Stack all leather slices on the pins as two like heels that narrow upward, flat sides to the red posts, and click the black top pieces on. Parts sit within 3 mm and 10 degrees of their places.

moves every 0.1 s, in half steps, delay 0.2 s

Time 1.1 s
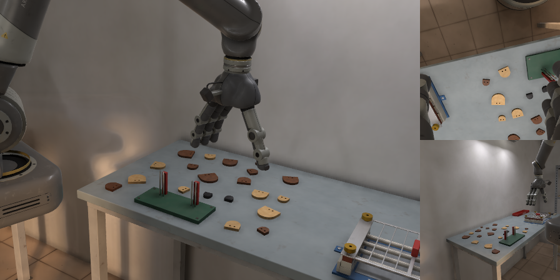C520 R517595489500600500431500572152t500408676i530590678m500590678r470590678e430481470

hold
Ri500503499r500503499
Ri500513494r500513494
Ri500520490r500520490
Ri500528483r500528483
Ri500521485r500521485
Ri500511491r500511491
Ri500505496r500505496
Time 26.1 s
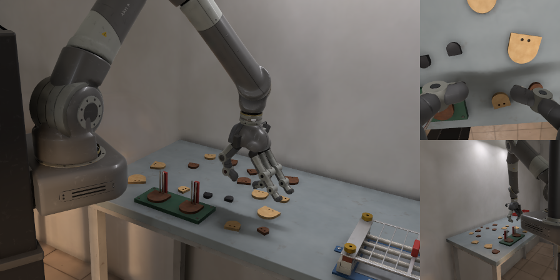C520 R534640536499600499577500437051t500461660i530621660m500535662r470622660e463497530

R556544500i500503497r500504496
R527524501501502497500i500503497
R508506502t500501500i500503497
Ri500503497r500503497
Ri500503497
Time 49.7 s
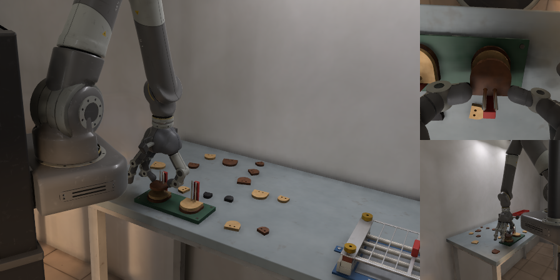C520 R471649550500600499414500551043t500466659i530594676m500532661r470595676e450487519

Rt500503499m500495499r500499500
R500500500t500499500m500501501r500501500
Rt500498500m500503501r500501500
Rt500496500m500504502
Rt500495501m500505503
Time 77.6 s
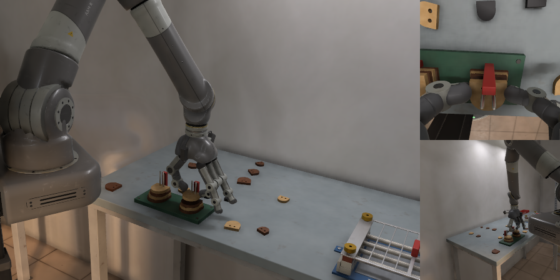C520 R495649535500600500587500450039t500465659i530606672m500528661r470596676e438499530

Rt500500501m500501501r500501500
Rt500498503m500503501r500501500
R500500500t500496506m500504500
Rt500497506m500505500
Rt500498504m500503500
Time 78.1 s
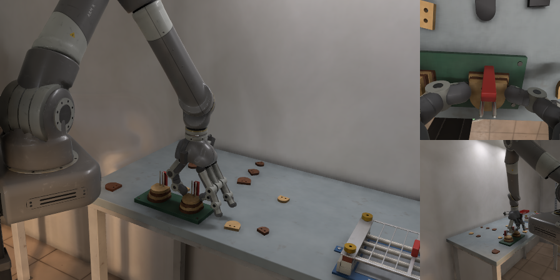C520 R495650535500600500586500450041t500464661i530605672m500529661r470596676e439500531

Rt500499500i500509494m500506502r500514492
Rt500501496i500507495m500504502r500521487
R500496500t500503493i500513490m500501499r500520487
R499480498i500508494r500515489
R499460498i500508494r500510492
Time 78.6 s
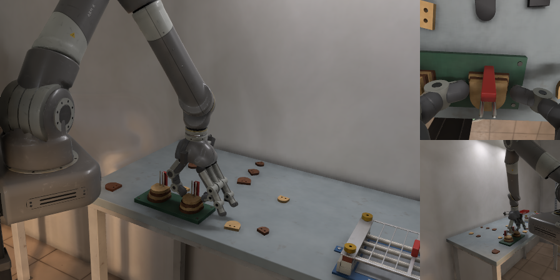C520 R495650535500600500586500450050t500462663i530610669m500536662r470611668e439500531

R494434502500498500500t500500499
R484418509500490500500i500505496r500504497
R451430524498466501500t500499500i500505495
R419456537498442501500i500505495
R398484546498428501500i500505496
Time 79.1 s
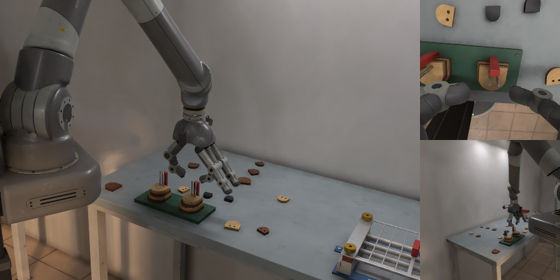C520 R492635537501600501590500455047t500464658i530619662m500534660r470625657e431492523

R390504552498420501500i500506495
R391518554500416500500i500503497
R392526551500416500500i500504496e472500502
R393532550499418503500e475506517
R395540549499418503500
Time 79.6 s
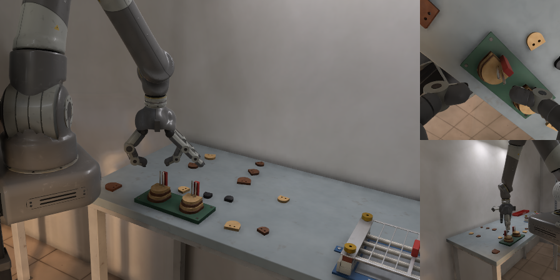C520 R464634550501600500596499527047t500464658i530622659m500534660r470625657e419485513

R401546547501422502500
R409552541501432502500
R434550531501456502500
R462542519501480502500
R483524507
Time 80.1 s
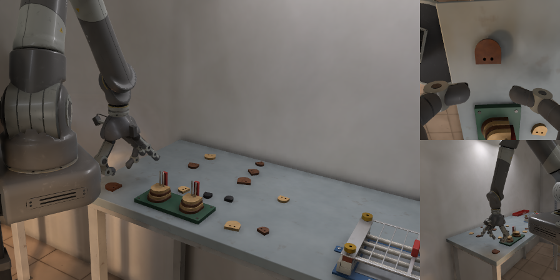C520 R437646562501600499555500584047t500464658i530625657m500534660r470625657e413489521

hold
hold
hold
hold
hold
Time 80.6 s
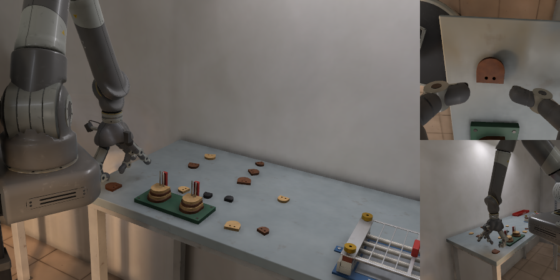C520 R433650564500600500551500586047t500464658i530625657m500534660r470625657e412493526

R503524501
R503546501
R502546499500502500500
R500530500t500503500m500497500
R499514498t500511500m500489500
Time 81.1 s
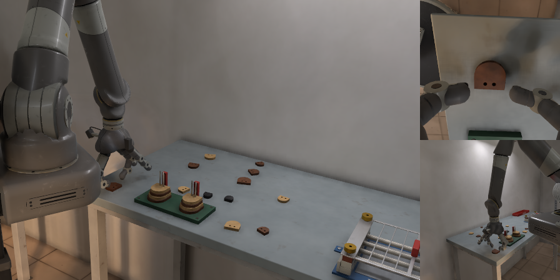C520 R434657564500600499551500586047t500464658i530625657m500534660r470625657e414496530

R500506500m500488500
Rt500506500m500493500
R502500499t500501499i500499501m500496498
Rt500502498i500496504m500494496r500497502
Ri500494505r500496503
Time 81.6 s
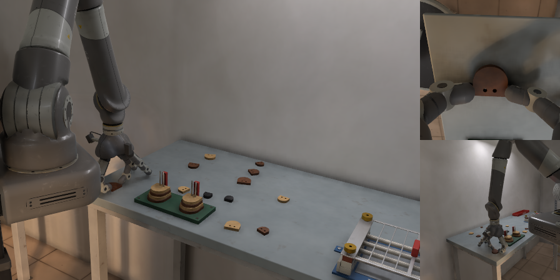C520 R434660564500600500552500586036t500469659i530625657m500529662r470625657e416498533

R500500500i500493506m500495498r500495504
Rt500504498r500494505
R500496500i500494504m500494498r500493505
R500480500500496500500t500505498m500493498r500492506
R502454499500488500500i500495504m500492497r500493505
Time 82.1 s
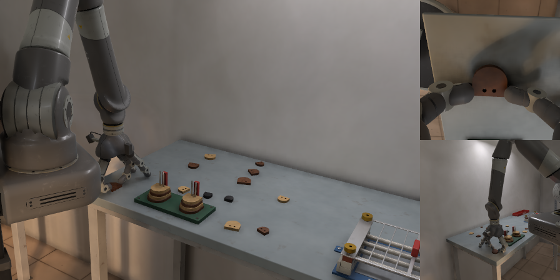C520 R434660564500600500552500586036t500469658i530618663m500528660r470618663e416498533

R509420496500458500500t500506498i500495504m500491497r500494504
R519394492500428500500i500494504m500490496r500495503
R537392484500412500500t500507497i500497502m500489496r500496503
R554402477498408501500t500508497i500497501m500488496r500496503e527454406
R569428474497414499500i500496502m500487495r500495503
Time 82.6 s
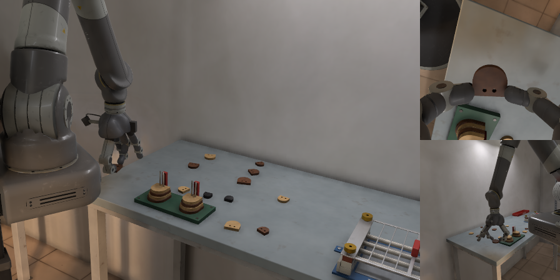C520 R437640563500600501515499599036t500469658i530609669m500528660r470608669e416488519

R575458472497422499500
R582478470497426499500t500510496i500494503m500486494
R582500470499428498500i500494503m500485494r500496502
R580522469500428500500t500511495i500494503m500484493r500496502
R570534471500438500500i500495503m500483492r500495502
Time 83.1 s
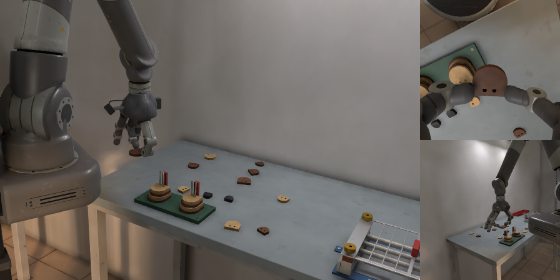C520 R457626555500600500441500580035t500469658i530603672m500528660r470603673e424480501

R552542481499460498500i500496502r500495502
R531538488499480498500
R511520495
Ri500498501r500498501
R499500498502500499500
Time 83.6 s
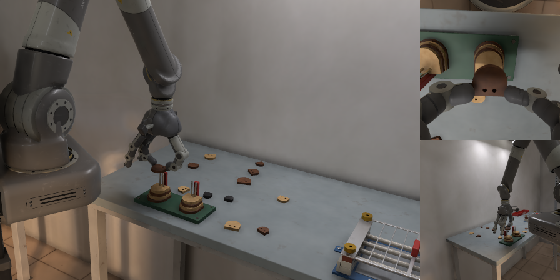C520 R471635550499600500414500550035t500469658i530596675m500528660r470596675e436484507

R500500500
hold
hold
R500502500
R501508502
R501510502
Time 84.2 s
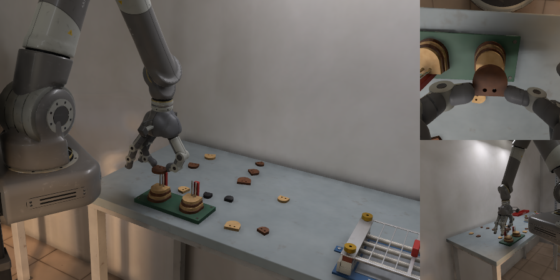C520 R471636549500600500414500550035t500469658i530595676m500528660r470595676e436484507

R500512500
R499514498
R500514500
hold
hold
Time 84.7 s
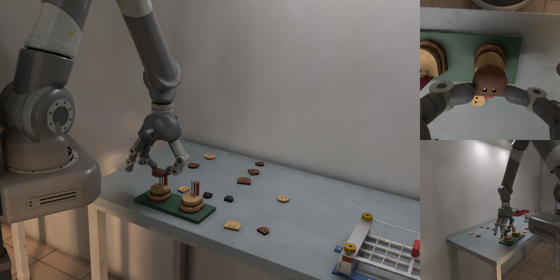C520 R471639550500600500414500550035t500469658i530595676m500528660r470595676e437486509

hold
R500532500
R500558500
R500548500
R500520500t500508497m500487495
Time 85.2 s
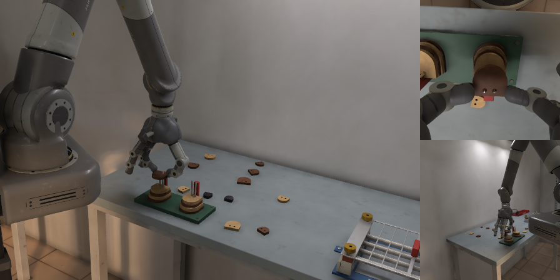C520 R471642550500600500414500550035t500469658i530595676m500528660r470595676e439487512

Rt500503499m500495499
Rt500499500m500501500
R500498500t500498500m500502500
Rt500496500m500504500
Rt500494500i500507497m500506500r500507497
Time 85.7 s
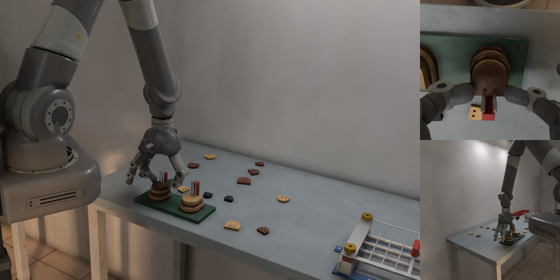C520 R471648550500600500414500550035t500469658i530595676m500528661r470595676e443491516

Rt500496500i500517491r500518490
Ri500520488r500520488
R500498500i500519487r500518488
R500482500i500514489r500513491
R501460502i500509493r500509493e472480478
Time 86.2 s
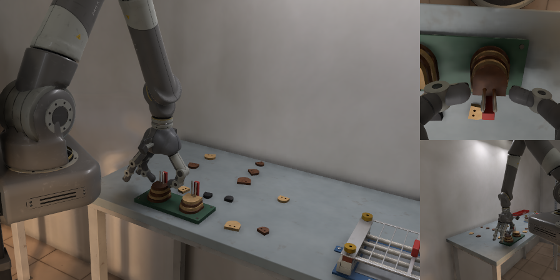C520 R471648550500600500414500550046t500464658i530609669m500534661r470609668e442491516

R508438504i500505496
R522428511500498500500i500503498r500503497
R557444529500490500500
R588470546498484501500
R605496556498482501500
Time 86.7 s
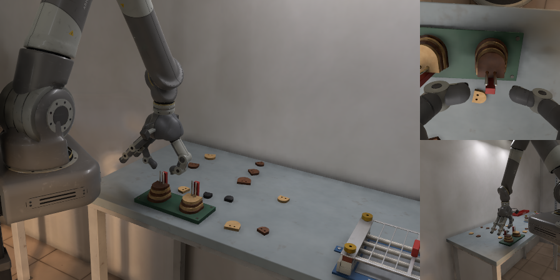C520 R473636551500600501413500550047t500464658i530624657m500534661r470623658e437485508

R608514557499480498500
R606524555499480498500e563554552
R606528555500480500500e566560549
R605534556502480499500e568566543
R603540553503480498500e568572538
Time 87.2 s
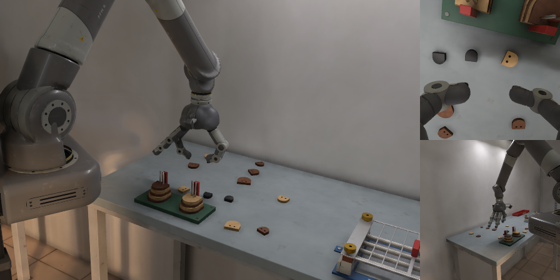C520 R500635565500600499406500534047t500464658i530625657m500534661r470625657e451495517

R599544551502480499500
R593546550502482499500
R572544537503490498500
R546536524503496498500
R521518512
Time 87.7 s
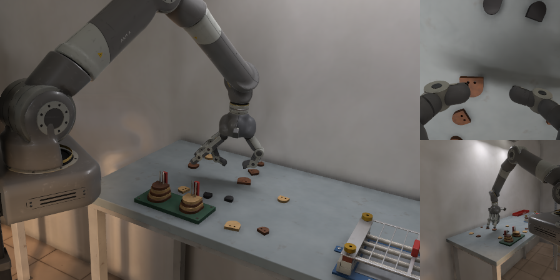C520 R528646580499600499401499516047t500464658i530625657m500534661r470625657e470516528

hold
R500498500
hold
hold
hold
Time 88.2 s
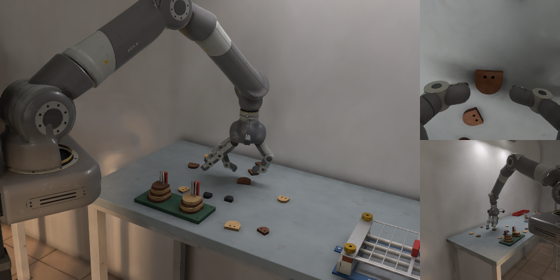C520 R534650583500600500401500514047t500464658i530625657m500534661r470625657e474523530

R499526503
R499548503500502500500
R500548500
R500530500t500503500m500497500
R499514498t500511500m500489500
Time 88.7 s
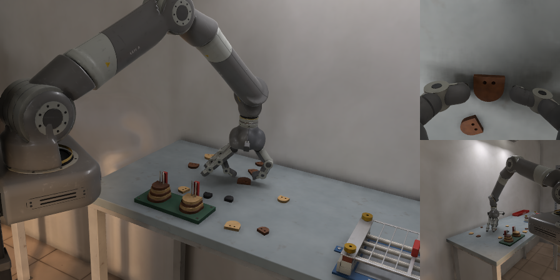C520 R534657584500600500401500515047t500464658i530625657m500534661r470625657e476526531

R500506500m500488500
Rt500506499m500494499
Rt500501498m500495497r500499501
R499502498t500502498i500498502m500494496r500495504
Ri500496503r500494505
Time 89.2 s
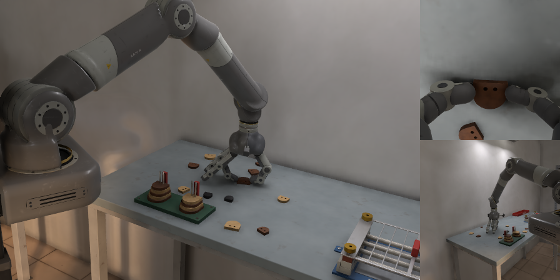C520 R534660584500600500401500515036t500470659i530625657m500529662r470625657e477528532

Ri500496504r500494505
Rt500504498i500496503m500495498r500495504
R500498500t500505498i500494505m500493498r500494505
R500480500500504500500i500494505r500493505
R499456498500512500500t500506498i500494505m500491497r500493505
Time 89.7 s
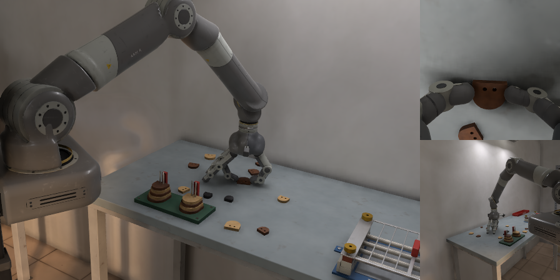C520 R534660583500600500401500515036t500469658i530619662m500528660r470617663e477528532

R494428492500542500500e464454498
R487410485500574500500t500507497i500499500m500489496r500495503
R481410479498594501500t500508497r500495503
R478422472498602501500i500500499m500488495r500495503
R473432465498602501500t500509496i500502499m500487494r500495503
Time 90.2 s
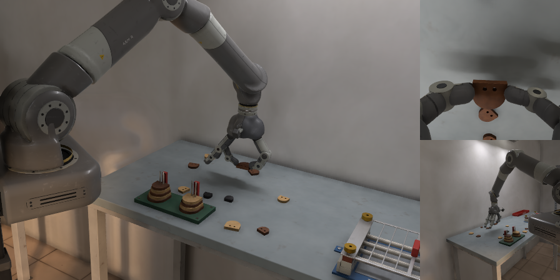C520 R532643581500600501415500553035t500469658i530612668m500528660r470608669e470519531

R468436461498602501500
R462444456498602501500t500510496i500503498m500485494r500495502e435454494
R459452451498602501500i500501499m500484493r500495502e432458494
R455460446498602501500t500511495i500499500r500495502e436460488
R455468441498604501500
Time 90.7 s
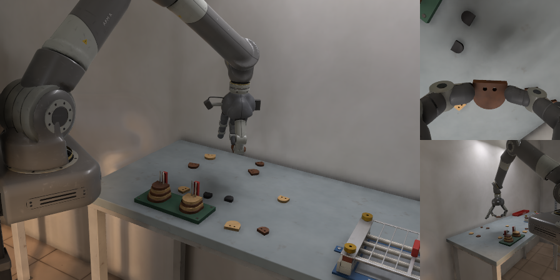C520 R523625570500600501497499600035t500469658i530610669m500528660r470601673e453504528

R451478439498602501500i500501499m500483493r500497502
R449486438498602501500
R448494436498602501500e443478488
R449504438498602501500e445486494
R449518440498602501500i500505497r500498501e452492501
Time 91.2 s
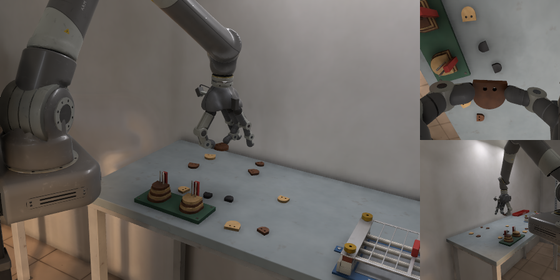C520 R510618554501600501582499557035t500469659i530603673m500528661r470596675e436493523

R453530443498602501500e459500511
R458550446498596501500e471514528
R464566455498584501500e482528541
R479562473500554500500e499528540
R490546490500522500500
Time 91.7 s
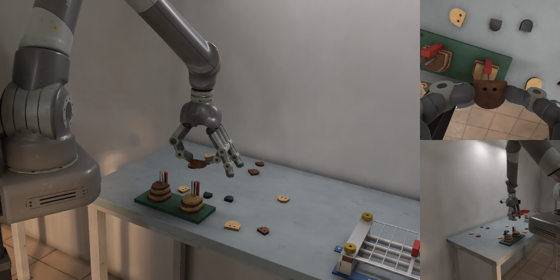C520 R497627538500600500594500466035t500469659i530607671m500528661r470595676e424492525

R497524495500506500500
hold
R500500500
hold
hold
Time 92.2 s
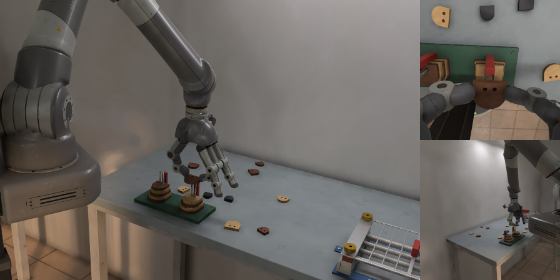C520 R495636535500600500586500449035t500469659i530608670m500528661r470595676e425497531

hold
R498504501
R498508501500498500500
R500510500
R500510500
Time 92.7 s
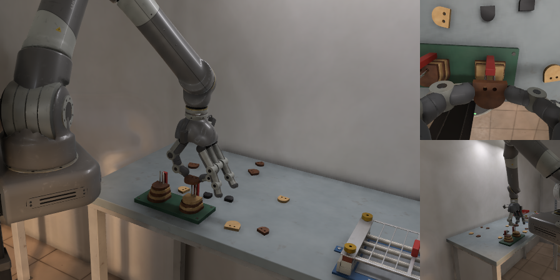C520 R495636536500600500586500450035t500469659i530608670m500528661r470595676e425497531

R500512500
R500514500
hold
R500502500
hold
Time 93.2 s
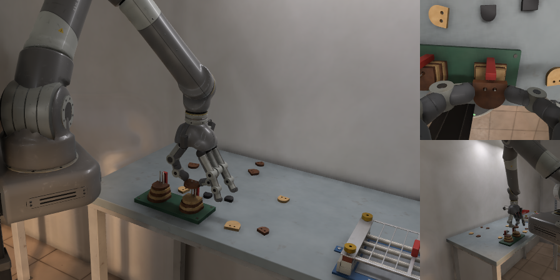C520 R495640536500600500587500450035t500469659i530608670m500528661r470595676e427499533

hold
R500532500
R500558500
R501548502
R500520500t500508496m500487494
Rt500503499m500495499
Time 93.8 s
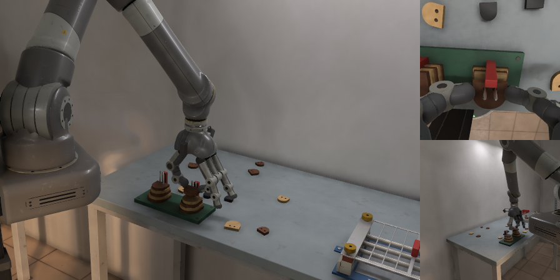C520 R495646536500600500587500450035t500469659i530608670m500528661r470595676e430502536

Rt500499500m500501500
Rt500498500m500502500
Rt500496500m500504500
Rt500495500m500505500
R502498499t500495500i500508494m500505500r500515492
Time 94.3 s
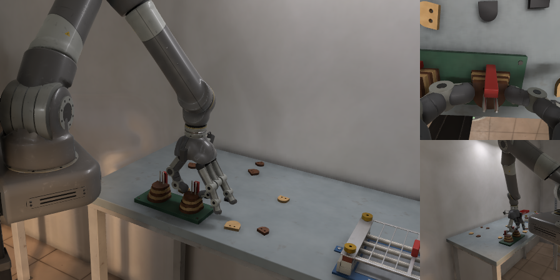C520 R495648536500600500587500450036t500469658i530608670m500529661r470595676e432503537

Rt500497500i500507495r500517491
R500496500t500502499i500516487m500498499r500527482
R500480500t500501500i500513489m500495498r500518487
R502460499500502500500t500502500m500498500r500512490
R505434494500514500500t500502500m500499500r500504496
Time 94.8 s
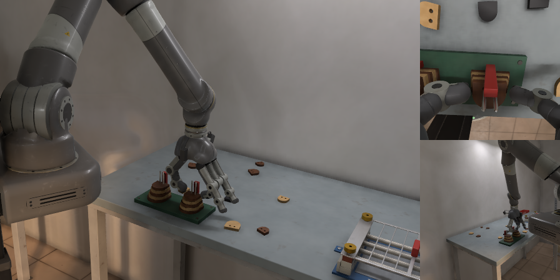C520 R495648536500600500587500450046t500464658i530615665m500534660r470613666e432503537

R515422487500532500500i500503497
R538448471498558501500t500501500r500503497e489504505
R563486454498582501500r500503497e522538538
R574522449500594500500i500503497e549562556
R573542447500598500500i500503497e564576560
